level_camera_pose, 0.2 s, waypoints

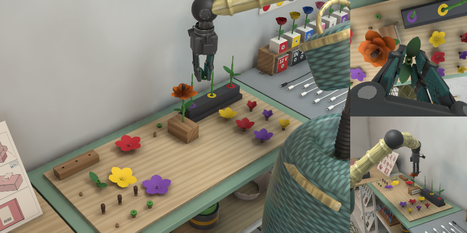R 96 876 1529, 0 100 -1, 98 0 22, 21. Base. Camera 1126, 0 57 82, 100 0 0
R524719632500600499598500522021 B500500500

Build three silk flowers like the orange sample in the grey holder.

R528719644500600500593500537015
